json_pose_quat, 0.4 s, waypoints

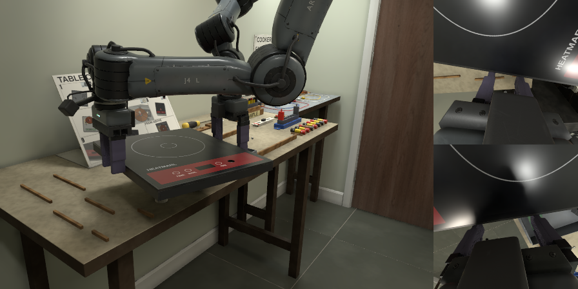R 278 14 917, -2 -3 -100, 80 -60 0, 94. L 467 270 926, 1 2 -100, -80 60 0, 40. Base. Camera 61 877 1195, 27 -91 -30, -96 -29 2
{"right": {"position": [0.278, 0.014, 0.917], "rotation": [0.009, 0.893, 0.449, -0.018], "gripper": 0.094}, "left": {"position": [0.467, 0.270, 0.926], "rotation": [0.012, -0.449, 0.893, 0.007], "gripper": 0.040}, "base": [0.000, 0.000, 0.000]}

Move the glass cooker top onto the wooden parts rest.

{"right": {"position": [0.287, 0.026, 0.922], "rotation": [0.001, 0.896, 0.445, -0.002]}, "left": {"position": [0.463, 0.260, 0.924], "rotation": [-0.001, -0.445, 0.895, 0.001]}, "base": [0.017, 0.047, 0.216]}
